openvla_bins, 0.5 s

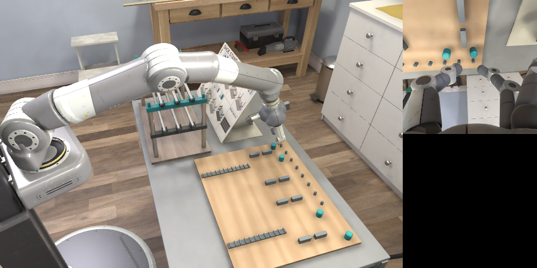R 296 4 1235, 28 65 71, -20 -69 70, 30, tips 0 -28 176, 30 122 160, 0 25 178, -30 123 159. Base. Camera 900, -1 -76 -64

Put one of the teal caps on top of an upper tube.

128 138 147 127 119 118 52 128 128 128 128 127 129 128 128 128 128 128 128 128 128 128
